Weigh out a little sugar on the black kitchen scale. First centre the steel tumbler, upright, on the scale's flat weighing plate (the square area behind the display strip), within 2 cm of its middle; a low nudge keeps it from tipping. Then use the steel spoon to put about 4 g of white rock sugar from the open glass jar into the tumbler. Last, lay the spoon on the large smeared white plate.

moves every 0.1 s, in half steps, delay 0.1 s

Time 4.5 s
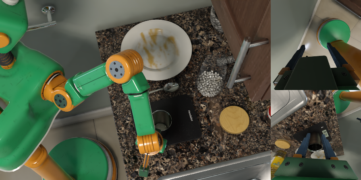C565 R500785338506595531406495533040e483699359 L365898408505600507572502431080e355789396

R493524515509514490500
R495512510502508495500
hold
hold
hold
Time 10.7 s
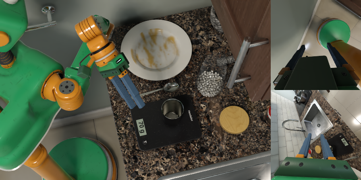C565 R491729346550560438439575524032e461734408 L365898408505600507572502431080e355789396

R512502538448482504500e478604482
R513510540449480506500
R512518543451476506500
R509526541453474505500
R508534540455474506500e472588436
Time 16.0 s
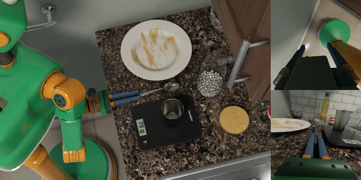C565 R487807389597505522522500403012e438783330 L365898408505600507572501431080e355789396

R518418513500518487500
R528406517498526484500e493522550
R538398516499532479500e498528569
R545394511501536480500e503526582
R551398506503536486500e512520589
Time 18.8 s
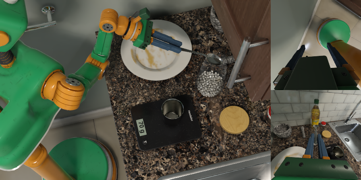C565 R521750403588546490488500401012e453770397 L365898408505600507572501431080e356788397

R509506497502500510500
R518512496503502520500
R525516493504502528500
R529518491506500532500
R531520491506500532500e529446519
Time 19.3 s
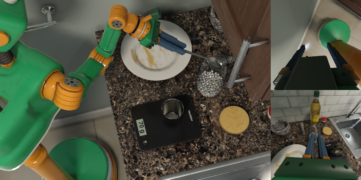C565 R525753402580559490487500401012e458763400 L365898408505600507572501431080e356788397

R531516493506500532500e528438517
R530512495504500535500e536432510
R530514493504500535500e540434500
R531518493506500532500e542434493
R532522494505500530500e543438484
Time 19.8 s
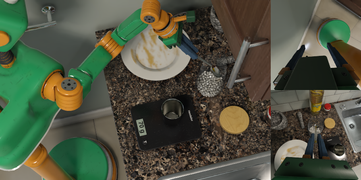C565 R533757401558581492487499401012e468746403 L365898408505600507572501431080e356788397

R528522496506498528500e545444477
R520520497505498519500
R512514498502500512500
R504506499502500506500
hold
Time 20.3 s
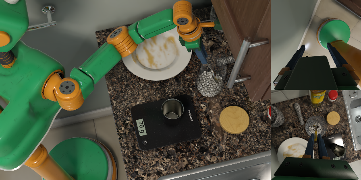C565 R541763400534594495488499401012e478734397 L365898408505600507572502431080e355788397

hold
hold
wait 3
R496496500
hold
hold
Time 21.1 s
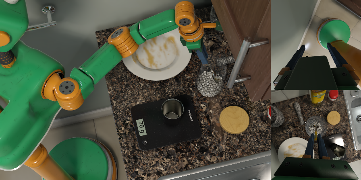C565 R541763400534594496488500401012e478733397 L365898408505600507572502431080e355788397

hold
R499504498501502504500
R501512497500504506500
R504518499501506508500
R506522500502508510500
R506520500502506506500
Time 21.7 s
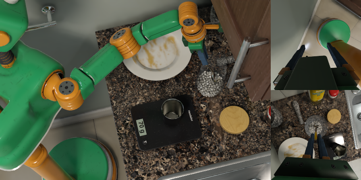C565 R542765400530595495486500401012e480732395 L365898408505600507572502431080e355788397

R508516499500504496500
R508512499498502488500
R506510498497500486500
R499504498498500488500
R497498499499500492500
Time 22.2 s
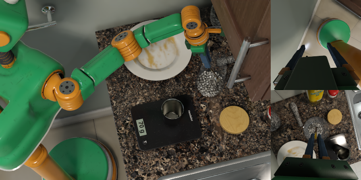C565 R545771400533594494482500402012e480735395 L365898408505600507572502431080e355788397

R490486502498500490500
R482476503496500484500
R474474503494500479500
R472474504493500477500
R474478503495500481500
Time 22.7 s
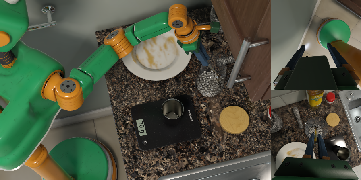C565 R542767401545589492482500402012e472741401 L365898408505600507572502431080e355788396

R481484501497500486500
R491492499497500493500
hold
hold
R497498499
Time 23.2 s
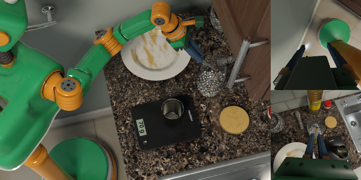C565 R538763401555583490482500402012e466745404 L365898408505600507572501431080e355788397

hold
hold
hold
hold
hold
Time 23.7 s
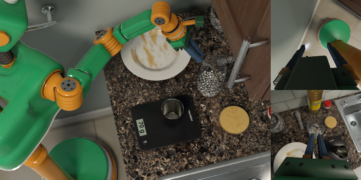C565 R538763401555583490482499402012e466745404 L365898408505600507572502431080e355788397

hold
R492494501500502494500
R485490501499502485500
R478488504494502479500
R472486506493504475500e460544502
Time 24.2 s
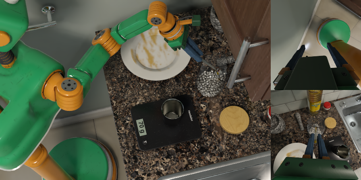C565 R537762402559580489481500402012e463747405 L365898408505600507572502431080e355788397

R470490507494504472500e463556492
R472494506494502472500e465560485
R472498506492502473500e466558478
R472500506492502473500e471558473
R475504507494502472500e475556467
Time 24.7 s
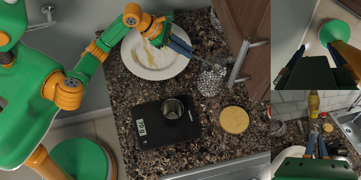C565 R530760404576563483479500402012e452762403 L365898408505600507572502431080e355788396

R479506506493502470500e481554460
R482508504493502470500e488550456
R484510504494500472500e495546453
R487512500492500473500e500542449
R491516499492500473500e498536449
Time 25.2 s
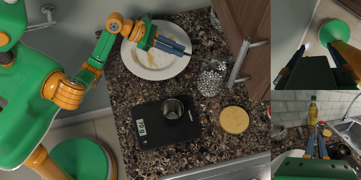C565 R523762406590537478477500403012e447777391 L365898408505600507572501431080e355789396

R494516500492500473500
R494516502493498470500
R492516501493498469500
R491514499493500469500
R494514500493500469500
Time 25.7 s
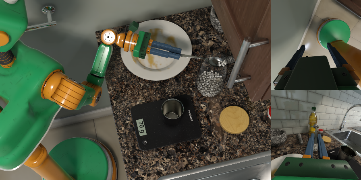C565 R522766406597512477477500403012e446785378 L365898408505600507572501431080e356788397

R496514501493498469500
R496512500493498475500
R495508498496500482500
hold
hold
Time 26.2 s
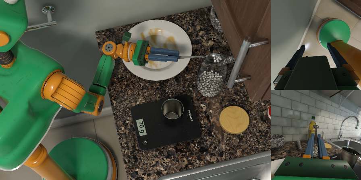C565 R520770406596482477476500403012e448787372 L365898408505600507572501431080e356788397

R499500498500500500500
hold
hold
hold
R497496499491502503500
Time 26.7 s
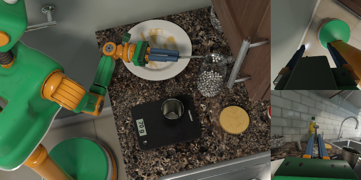C565 R520770406595481477476500403012e448787372 L365898408505600507572501431080e356788397

R497494499479504508500
R497492497466506513500
R496490495458506518500
R494490496454508519500
R494490496453508517500
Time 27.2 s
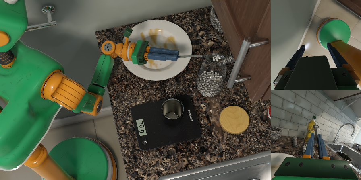C565 R520769406596485477475479406012e446787372 L365898408505600507572501431080e356788397

R496490495457508516500
R496492495461506515500
R497494497466504511500
R499498496473504508500
R499498496479504506500
